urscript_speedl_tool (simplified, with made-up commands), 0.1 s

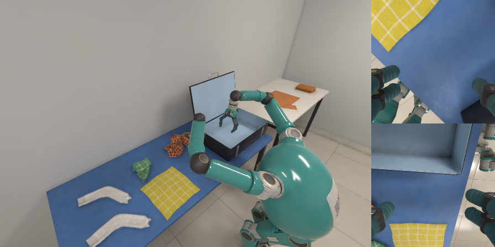R 283 731 1021, -15 98 -16, 74 0 -67, 81, tips 0 -53 146, 12 44 146, -12 44 146. L 69 784 857, 0 100 0, 4 0 100, 82, tips 0 54 146, 12 -46 147, -12 -46 147. Base. Camera 1011, -1 56 83, 100 1 0

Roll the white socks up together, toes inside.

right: speedl(in_tool([0.022, -0.029, 0.022, -0.03, 0.26, -0.05]), a=5)
right: rq_move(130)
right: set_thumb([0.000, 0.029, 0.000])
right: set_index([0.000, -0.035, 0.000])
right: set_middle([0.000, -0.035, 0.000])
left: speedl(in_tool([-0.048, 0.006, -0.027, 0.00, 0.01, -0.86]), a=5)
left: rq_move(124)
left: set_thumb([0.000, -0.020, 0.000])
left: set_index([0.000, 0.034, 0.000])
left: set_middle([0.000, 0.034, 0.000])
set_base([0.000, 0.000, 0.00])
